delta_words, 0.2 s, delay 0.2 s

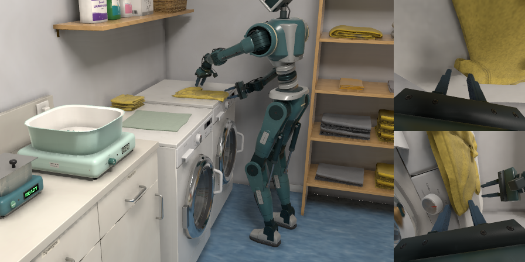R 203 705 2808, -90 34 27, -33 -94 11, 41. L 17 662 2906, -32 88 34, -75 -1 -67, 37. Base. Camera 703, 0 32 95, 100 0 0

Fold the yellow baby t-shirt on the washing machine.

R up 3 tipaway 0 L down 3 tipaway 0 B500500500
